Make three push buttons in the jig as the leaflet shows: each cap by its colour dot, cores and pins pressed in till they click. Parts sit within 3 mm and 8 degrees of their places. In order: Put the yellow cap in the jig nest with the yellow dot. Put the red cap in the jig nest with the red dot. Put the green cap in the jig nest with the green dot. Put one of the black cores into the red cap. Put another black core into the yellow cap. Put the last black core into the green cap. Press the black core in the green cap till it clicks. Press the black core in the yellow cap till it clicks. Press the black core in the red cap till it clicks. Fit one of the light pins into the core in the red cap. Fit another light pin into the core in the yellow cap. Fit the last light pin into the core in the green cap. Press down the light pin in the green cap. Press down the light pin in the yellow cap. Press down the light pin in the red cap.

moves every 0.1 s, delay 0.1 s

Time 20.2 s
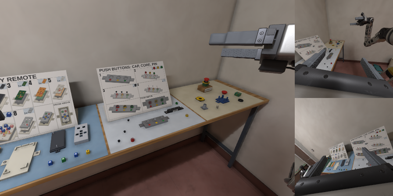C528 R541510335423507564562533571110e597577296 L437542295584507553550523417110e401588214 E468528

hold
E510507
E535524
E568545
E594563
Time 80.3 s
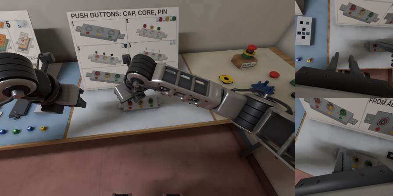C550 R483601337473589536580500560002e565568297 L445589320503591541600500492031e381554263 E500550

R500504500
R500505500
R500506500
R500506500
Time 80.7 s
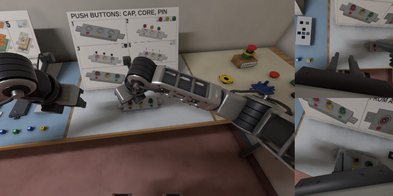C550 R483603337473589536580500560002e565569297 L445589320503591541600500492031e381554263 E500550

R500506500
R500507500
hold
hold
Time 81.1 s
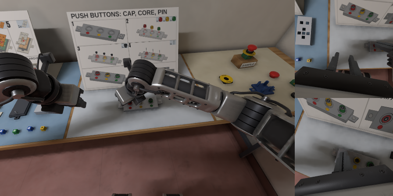C550 R483605337473589536580500560002e565569296 L445589320503591541600500492031e381554263 E500550

R501502500
R501500500
hold
R500500500
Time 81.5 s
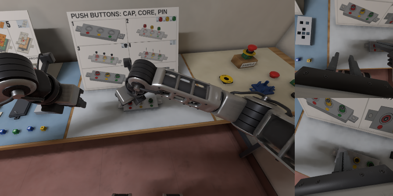C550 R483604337473589536580500560002e565569296 L445589320503591541600500492031e381554263 E500550

hold
hold
R500500500500500500513
hold
hold
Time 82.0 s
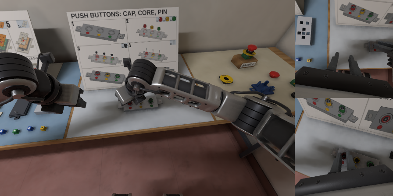C550 R483604337473589536580500560015e565569296 L445589320503591541600500492031e381554263 E500550

R500500500
R500497500
R501490500
R505484502
R512480505
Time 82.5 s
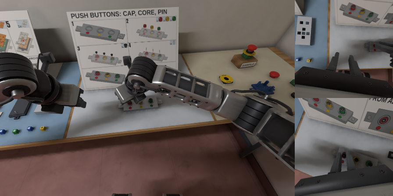C550 R483602337473589536580500560015e565569297 L445589320503591541600500492031e381554263 E500550

R523483508500501500500
R536491512500503500500
R546498516500505500500
R551501517500505500500
